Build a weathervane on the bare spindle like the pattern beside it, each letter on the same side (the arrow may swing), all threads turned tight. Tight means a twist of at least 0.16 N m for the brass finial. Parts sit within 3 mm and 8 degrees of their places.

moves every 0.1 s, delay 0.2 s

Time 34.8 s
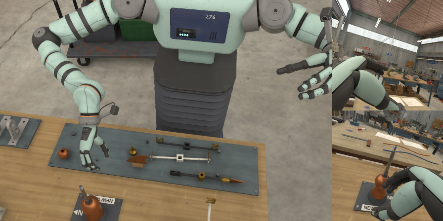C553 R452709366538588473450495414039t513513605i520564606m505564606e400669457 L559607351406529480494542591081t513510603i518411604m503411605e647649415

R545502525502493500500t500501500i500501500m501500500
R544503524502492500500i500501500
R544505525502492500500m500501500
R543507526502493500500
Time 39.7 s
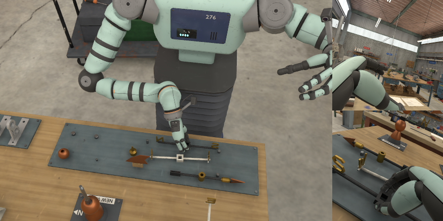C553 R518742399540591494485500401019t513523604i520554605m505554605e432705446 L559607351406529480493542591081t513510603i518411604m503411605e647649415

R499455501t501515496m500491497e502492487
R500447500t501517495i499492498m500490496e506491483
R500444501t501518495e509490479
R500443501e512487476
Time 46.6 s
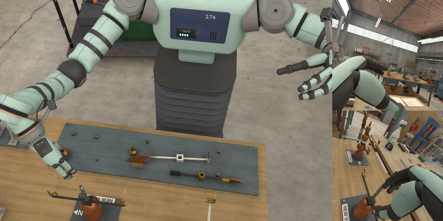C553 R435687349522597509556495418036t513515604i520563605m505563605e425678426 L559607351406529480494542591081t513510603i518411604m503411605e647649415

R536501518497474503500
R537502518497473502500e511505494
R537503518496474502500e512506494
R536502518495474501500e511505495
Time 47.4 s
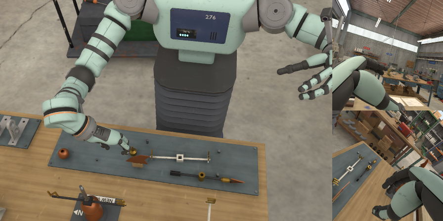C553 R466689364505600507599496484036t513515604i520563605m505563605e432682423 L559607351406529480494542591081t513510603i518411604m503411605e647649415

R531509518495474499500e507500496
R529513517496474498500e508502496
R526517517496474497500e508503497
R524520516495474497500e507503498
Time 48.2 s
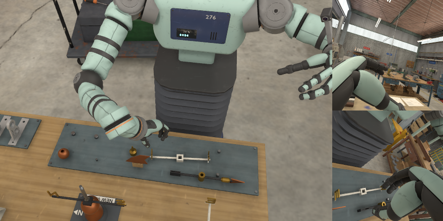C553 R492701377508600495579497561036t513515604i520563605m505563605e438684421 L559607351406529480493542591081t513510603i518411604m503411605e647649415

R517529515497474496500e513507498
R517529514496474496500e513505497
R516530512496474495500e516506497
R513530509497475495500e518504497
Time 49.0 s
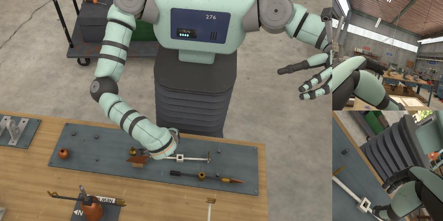C553 R507728387524597498514499599036t513515604i520563605m505563605e450690419 L559607351406529480493542591081t513510603i518411604m503411605e647649415

hold
hold
hold
hold
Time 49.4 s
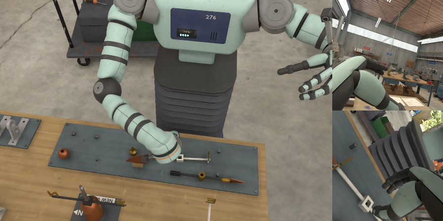C553 R508731387526597499506499600036t513515604i520563605m505563605e452690419 L559607351406529480493542591081t513510603i518411604m503411605e647649415

R499499501
R498499501
hold
hold
hold
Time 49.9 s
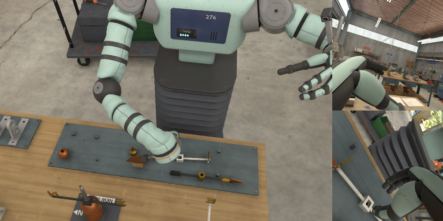C553 R508732387526597499506500600036t513515604i520563605m505563605e451690419 L559607351406529480493542591081t513510603i518411604m503411605e647649415

R502509501
R505520501
R506524501
R505522501
R504517501
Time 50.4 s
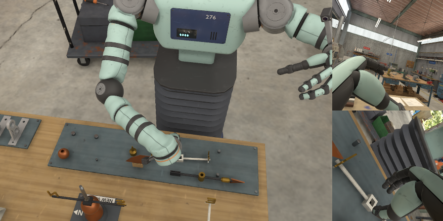C553 R509736387526597499506499600036t513515604i520563605m505563605e454692420 L559607351406529480493542591081t513510603i518411604m503411605e647649415

R503512502
R501506502499499500500
hold
hold
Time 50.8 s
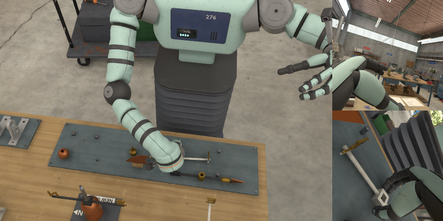C553 R511745387526597499506499600036t513515604i520563605m505563605e459696422 L559607351406529480493542591081t513510603i518411604m503411605e647649415

hold
Rt500503500i500498500m500497499
Rt500505500i500496500m500495499
Rt500505500m500495500
Rt500504500m500496500
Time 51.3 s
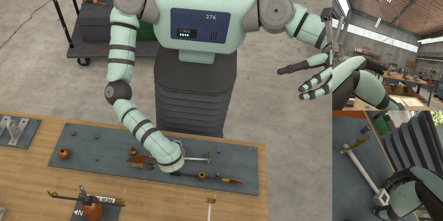C553 R511745387526597499505499600035t513515604i520563605m505563605e459696422 L559607351406529480493542591081t513510603i518411604m503411605e647649415

Rt500504500i500496500m500496500
Ri500496500m500496500
Rt500499500m500496500
Ri500495500m500501500
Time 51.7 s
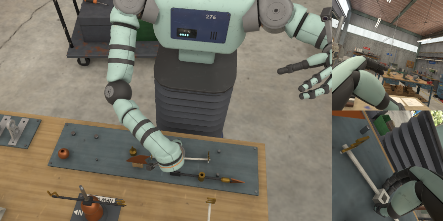C553 R511745387526597499505499600027t513520604i520562605m505557605e459696422 L559607351406529480493542591081t513510603i518411604m503411605e647649415

hold
Ri500495500
Ri500494500
hold
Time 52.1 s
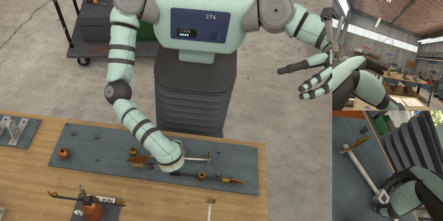C553 R511745387526597499505499600027t513520604i520562606m505556605e459696422 L559607351406529480493542591081t513510603i518411604m503411605e647649415

Ri500493499
Ri500492499
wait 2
R499501500i500494500
Ri500494500
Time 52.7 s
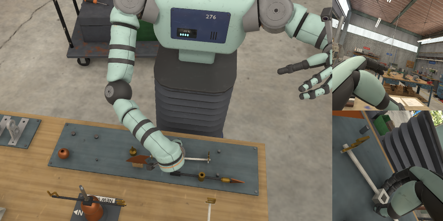C553 R511745387526597499505499600026t513520604i520558606m505557605e460696422 L559607351406529480493542591081t513510603i518411604m503411605e647649415

Ri500493499
Ri500491499
hold
Rt500504500i499495499m500499500
Rt501512497i498493497m500495498
Rt502519495i498490496m500492497
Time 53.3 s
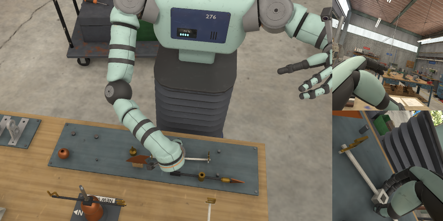C553 R512744387526597499505499600024t513519604i521554606m505557605e460696422 L559607351406529480493542591081t513510603i518411604m503411605e647649415

R499500500t502518494i498489496m500493497
R499491500t502517495i498488497m500493498
R499481500i498487496
R497473499t501511497i499490497m500495499
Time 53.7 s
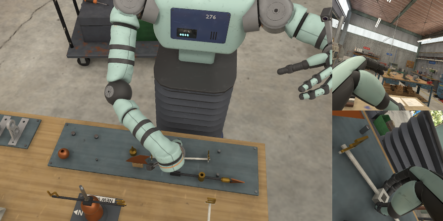C553 R511745387526597499505499600019t513523604i520554606m505555604e460696422 L559607351406529480493542591081t513510603i518411604m503411605e647649415

R494468498
R490459495t502514496i499490497m499495498
R487452492500501500500t502516496i498490497m499494498
R485451490501507500500t502518494i498489496m499493497
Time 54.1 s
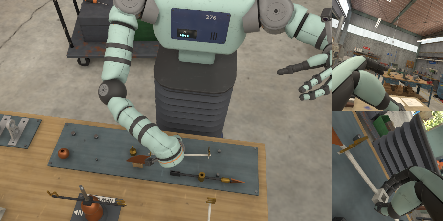C553 R510735386526597498505500600020t512522604i521553606m506554605e455691419 L559607351406529480493542591081t513510603i518411604m503411605e647649415

R483453490501513500500
R484462491500519500500t502518495
R486472492500524500500t503518495
R487478493500527499500
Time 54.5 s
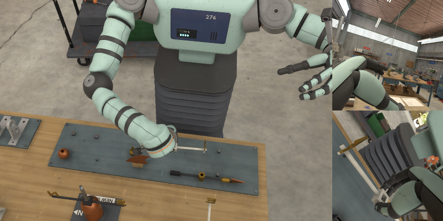C553 R504714382525597496516500599019t512522604i521553606m505554604e445677414 L559607351406529480493542591081t513510603i518411604m503411605e647649415

R487481493500527499500
R488483493500527500500e483504511
R488483494500527500500
R488483494500527500500
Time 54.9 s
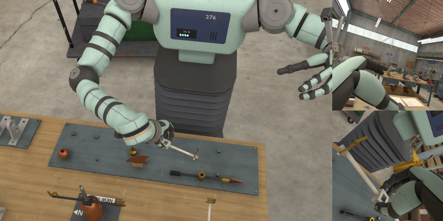C553 R498704377522597486552500585019t512522604i521553605m505554604e435675417 L559607351406529480494542591081t513510603i518411604m503411605e647649415

R489482494500526499500
R489482493500526499500
R489482493500527500500
R489483493500527500500
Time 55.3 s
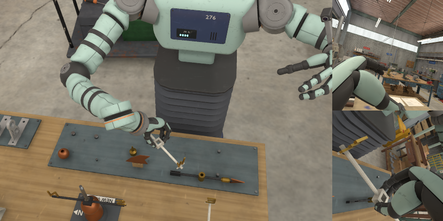C553 R493697374515597479582500557019t512522604i521553605m505554604e428676422 L559607351406529480494542591081t513510603i518411604m503411605e647649415

R488482493500526500500
R486482492500526500500
R483482488500526500500e490493506
R474484481500521500500
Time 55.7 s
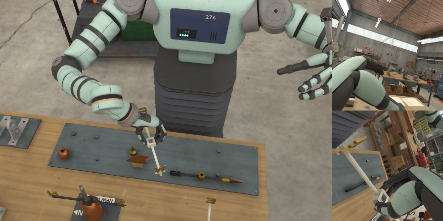C553 R488690370505597475598500519019t512522604i521553605m505554604e421672426 L559607351406529480494542591081t513510603i518411604m503411605e647649415

R464487475499515500500
R459490472499508500500
R457494470
R457499470
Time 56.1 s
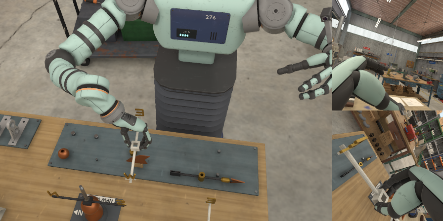C553 R476683362497597475599500487019t512522604i521553605m505554604e417668428 L559607351406529480493542591081t513510603i518411604m503411605e647649415

R458503471
R459506471
R461508472
R469508478
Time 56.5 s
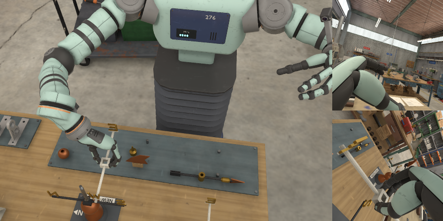C553 R457683348497597475599499485019t512522604i521553605m505554604e418665426 L559607351406529480493542591081t513510603i518411604m503411605e647649415

R479506486
R489502494
hold
hold
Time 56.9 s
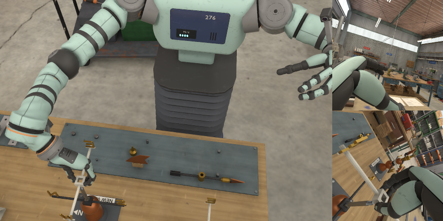C553 R443687338497597475599499485019t512522604i521553605m505554604e424661420 L559607351406529480493542591081t513510603i518411604m503411605e647649415

hold
hold
hold
hold
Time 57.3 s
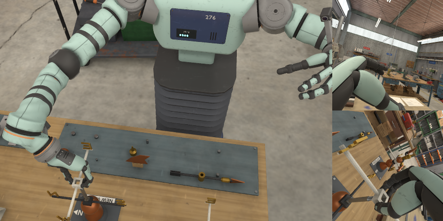C553 R442687337496597474599500485019t512522604i521553605m505554604e424661420 L559607351406529480494542591081t513510603i518411604m503411605e647649415

R501498502
hold
hold
R501506502499503500500
R502515502498505499500
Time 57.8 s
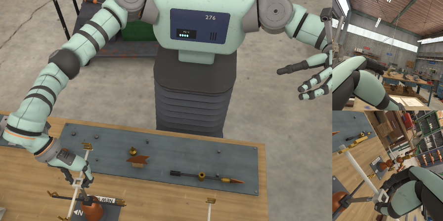C553 R443687337496597474599500485019t512522604i521553605m505554604e424661420 L559607351406529480494542591081t513510603i518411604m503411605e647649415

R501519502
R500522502
R500530501
R500536501
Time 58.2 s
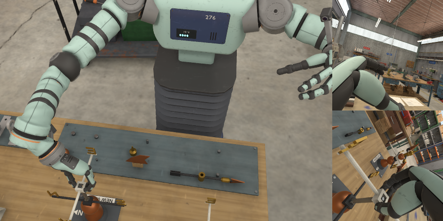C553 R443695337496596473598499481019t512522604i521553605m505554604e423666422 L559607351406529480494542591081t513510603i518411604m503411605e647649415

R500533502
R500525502
R500517502
R500510502
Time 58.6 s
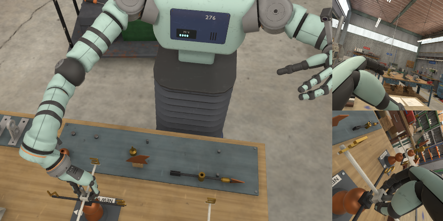C553 R443710337496596473598499481019t512522604i521553605m505554604e425673423 L559607351406529480494542591081t513510603i518411604m503411605e647649415

R500505502
hold
hold
Rt503514496i498492498m500495498
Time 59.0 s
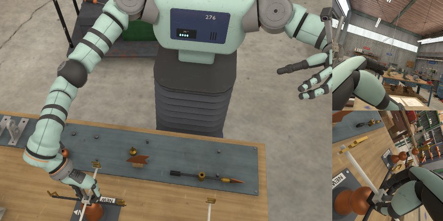C553 R443714337496596473598499481019t512522604i521553605m505554604e426675423 L559607351406529480494542591081t513510603i518411604m503411605e647649415

R500499501500499500500t501505499i499497499m500498499
Rt500499500i500501500m500501500
R500497502501499500500t500499500m500501500
R501486505t500498500i500502500m500502500
R501474508t500498500i500502500m500503500
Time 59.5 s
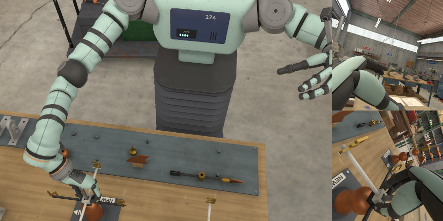C553 R443714337496596473598499482022t512520604i520554606m505555604e426675423 L559607351406529480494542591081t513510603i518411604m503411605e647649415

R497467515501503499500t500495500i500507500m500506500
R493468521503508498500t500490500i500513500m500511501
R486484525506515497500t501488500i500515500m500514501
R480502527509521496500t501492500m500510501
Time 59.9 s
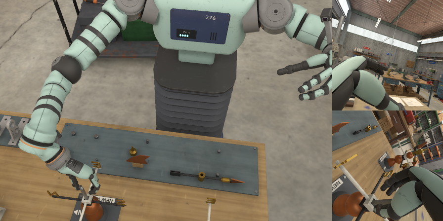C553 R442703342495597474598499478030t512517604i521559606m505559604e422673426 L559607351406529480494542591081t513510603i518411604m503411605e647649415

R477509526509524495500
R476511526509524494500m500502500
R476511527509524493500t500499500
R476511528508524493500
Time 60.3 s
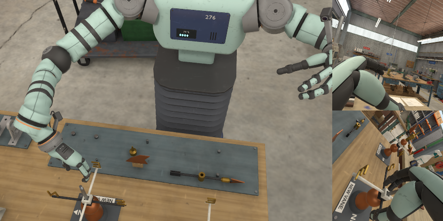C553 R434704353495599488586498448051t513508604i521571606m505571606e411674438 L559607351406529480494542591081t513510603i518411604m503411605e647649415

R476511528508524493500
R475511528507524492500
R475511527506524491500
R476511527505524491500
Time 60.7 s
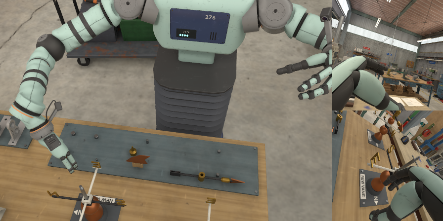C553 R423710366505600500560498420053t513507604i521572606m505572605e403674453 L559607351406529480494542591081t513510603i518411604m503411605e647649415

R476511528504524491500
R476511529504523490500
R476511529503523490500
R475512528501524490500
